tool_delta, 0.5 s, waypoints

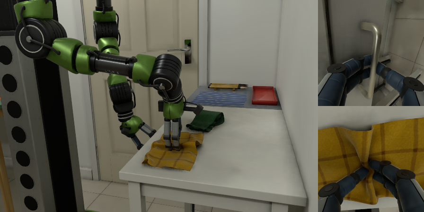R 35 336 783, 0 100 -1, -31 -1 -95, 3, tips 0 -13 146, 12 6 148, -12 9 148. L -32 428 986, 72 65 -24, -62 76 20, 0, tips 0 9 143, 12 0 144, -12 -1 143. Base. Camera 1154, -1 27 96, 100 4 0

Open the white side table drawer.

R499501503500500500497t500526486i500478489m500479489 L501498497500500500500t500480489i500511495m500510495 B501500500
